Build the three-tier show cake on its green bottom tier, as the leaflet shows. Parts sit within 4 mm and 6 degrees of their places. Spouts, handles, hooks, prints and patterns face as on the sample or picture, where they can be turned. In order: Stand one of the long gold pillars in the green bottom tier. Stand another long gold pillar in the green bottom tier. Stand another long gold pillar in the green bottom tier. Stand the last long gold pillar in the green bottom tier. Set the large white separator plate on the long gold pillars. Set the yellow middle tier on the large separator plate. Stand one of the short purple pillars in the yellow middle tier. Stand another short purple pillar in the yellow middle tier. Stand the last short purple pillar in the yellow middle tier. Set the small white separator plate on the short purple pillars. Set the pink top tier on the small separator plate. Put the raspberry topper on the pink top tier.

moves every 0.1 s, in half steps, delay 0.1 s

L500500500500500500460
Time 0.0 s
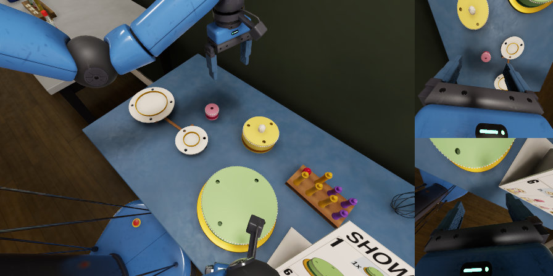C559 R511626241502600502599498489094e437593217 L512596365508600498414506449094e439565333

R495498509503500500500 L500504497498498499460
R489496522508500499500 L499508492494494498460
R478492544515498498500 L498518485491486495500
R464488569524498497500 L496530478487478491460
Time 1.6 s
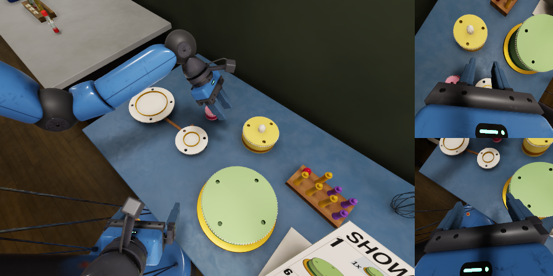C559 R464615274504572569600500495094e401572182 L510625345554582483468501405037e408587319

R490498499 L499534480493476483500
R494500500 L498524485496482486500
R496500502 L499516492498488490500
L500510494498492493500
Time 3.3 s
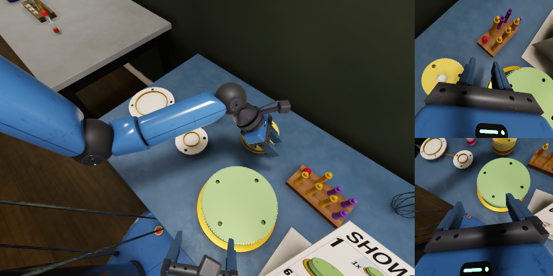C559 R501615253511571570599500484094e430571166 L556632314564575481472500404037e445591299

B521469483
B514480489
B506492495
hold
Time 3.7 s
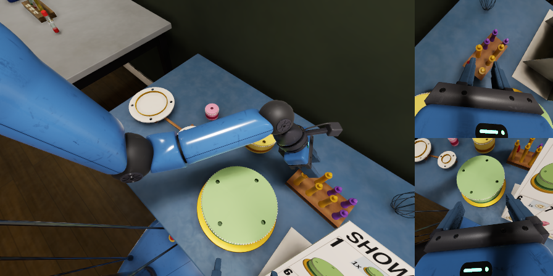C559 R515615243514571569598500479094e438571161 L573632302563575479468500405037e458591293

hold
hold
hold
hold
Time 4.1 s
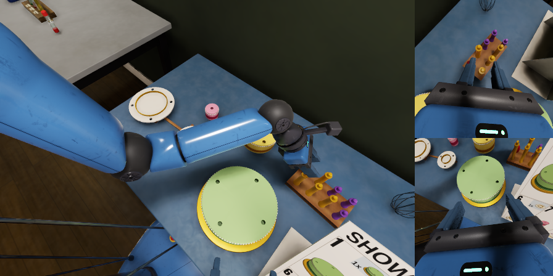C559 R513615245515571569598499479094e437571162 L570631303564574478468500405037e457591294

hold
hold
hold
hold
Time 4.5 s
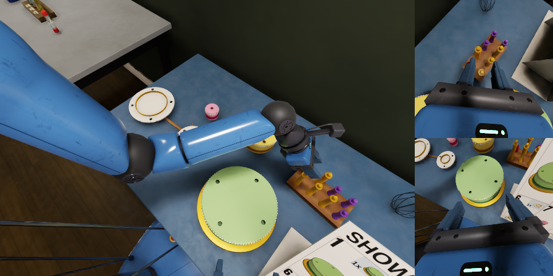C559 R515615244515571569598500479094e438571161 L572632302563575479468500405037e457591293

hold
hold
hold
hold
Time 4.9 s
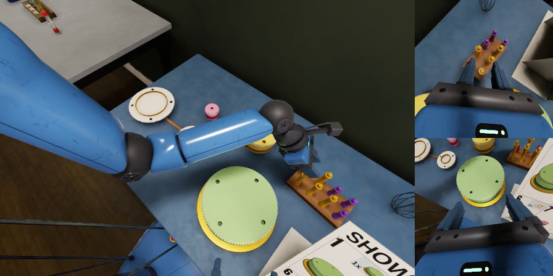C559 R514615244515571569598500479094e437571162 L571632303563574478468500405037e457591294

hold
R487510494500498500500 L498510499
R476520490500494500500 L499522497
R469526486500492500500 L499520497
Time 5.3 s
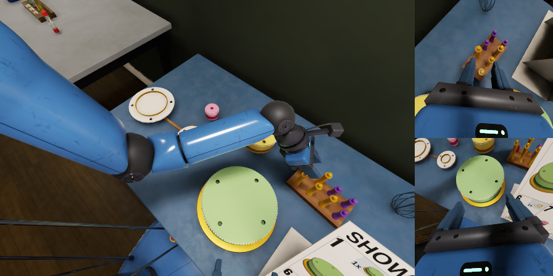C559 R512616243514571569598500481094e435569162 L572633302563574478468500405037e457591293

R468528483500492500500 L501514498
R475524487500494500500 L501508498
R485512493500496500500 L501504498
R493506496
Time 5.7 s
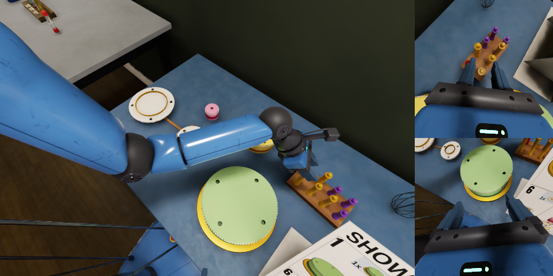C559 R506622240510571570599500486094e430566163 L572636302563574478468500405037e457591293

hold
hold
R500500500
hold
hold
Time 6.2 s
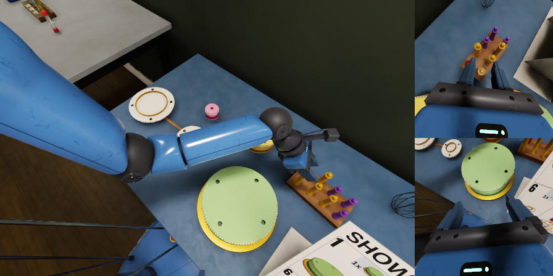C559 R506622240510571570599500486094e430566164 L572636302563574478468500405037e457591293

L499516502
L497532501
L497538501
L499540502
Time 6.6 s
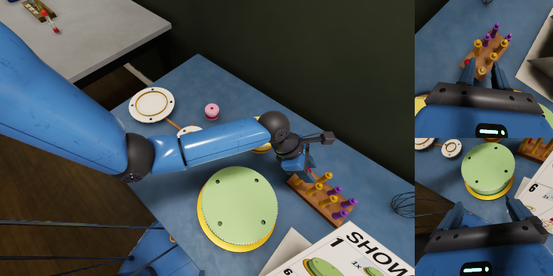C559 R506622240510571570599500486094e430566164 L571642302563574478468500405037e457591293

L499530502
L500518500500500500463
L500508500
L500502500
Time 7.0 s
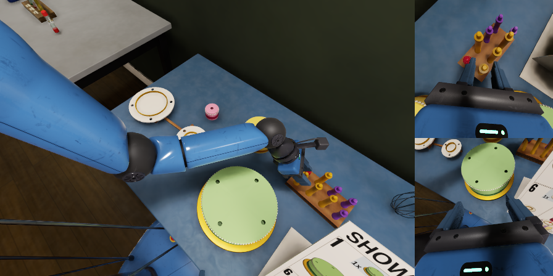C559 R506622240510571570599500486094e430566164 L571647302563574478468500405034e458590294

hold
hold
hold
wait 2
L500486500
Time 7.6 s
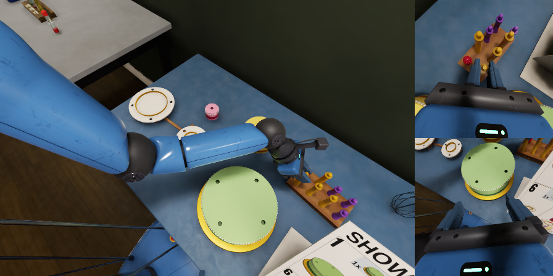C559 R506622240510571570599500486094e430566164 L571647302563574478468500405019e458590294

L499470497
L490458489
L479454477
L460448459500502500500
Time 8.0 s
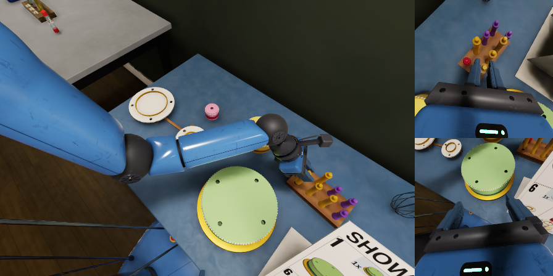C559 R506622240510571570599500486094e430566164 L569639300563575479468500405019e454591292

L444444442500504500500
L436446432500506500500
L434450428
L432454427498504499500
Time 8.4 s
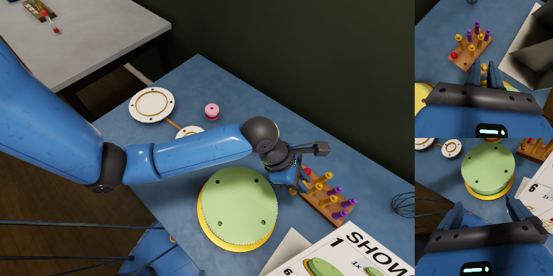C559 R506622240510571570599500486094e430566164 L556627286563575477465500406019e440593288

L433456430498506499500
L444464442
L459474456500504500500
L474484470
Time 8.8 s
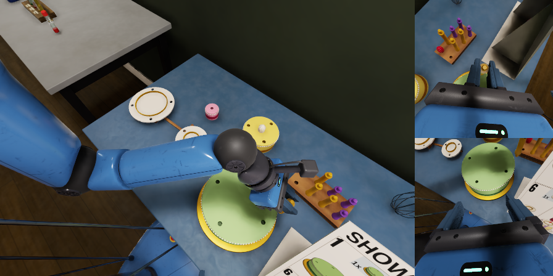C559 R506622240510571570599500486094e430566164 L543619273562574475463501407019e429593288

L486492484
L495496492
hold
hold
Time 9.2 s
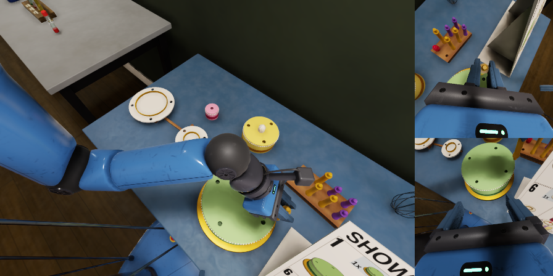C559 R506622240510571570599500486094e430566164 L541618271562574475462500407019e427593288

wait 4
L489506495
L476516492
L469526493499500502500
L471532494
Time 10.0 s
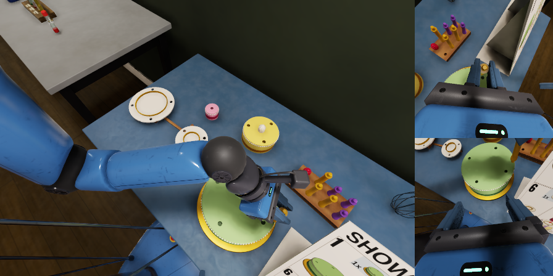C559 R506622240510571570599500486094e430566164 L538620270562574475462500408019e422592289

L482532496
L494526499
L501522498
L503520499
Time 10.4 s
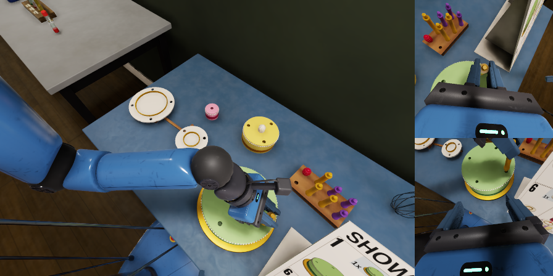C559 R506622240510571570599500486094e430566164 L535627269561575474462500407019e419591289

L500512500
hold
hold
L498508499
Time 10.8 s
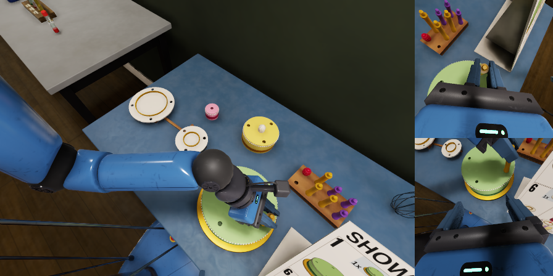C559 R506622240510571570599500486094e430566164 L535629269562574474462500407019e419591289

L498514499
L500516500
L500516500
L498516499
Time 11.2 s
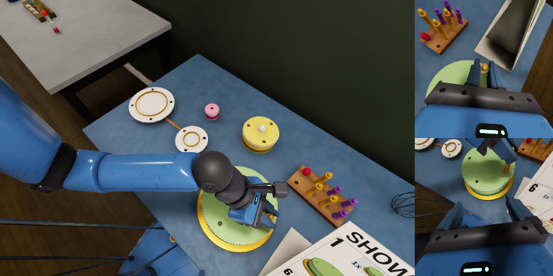C559 R506622240510571570599500486094e430566164 L535630269562574474462500407019e419591289

hold
hold
L497522501
L497524501
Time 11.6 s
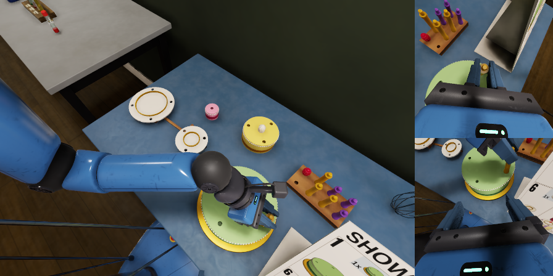C559 R506622240510571570599500486094e430566164 L535630269563573474462500407019e419591289

L497526501
hold
hold
L497514501
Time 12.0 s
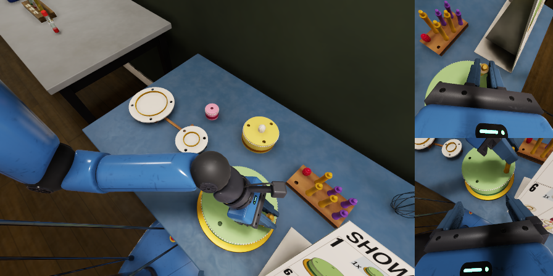C559 R505622240510571570599500486094e430566164 L535630269564573474462500408019e419591289

L497504501501500506518
L497502501
hold
L500500500
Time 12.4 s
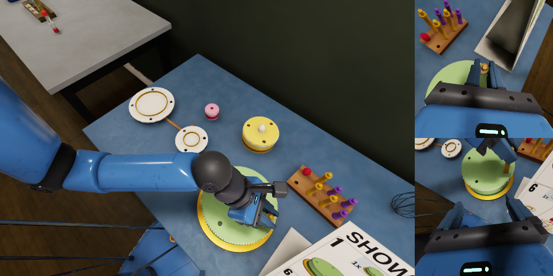C559 R506622240510571570599500486094e430566164 L535630269562574474462500408030e419591289

hold
hold
hold
hold
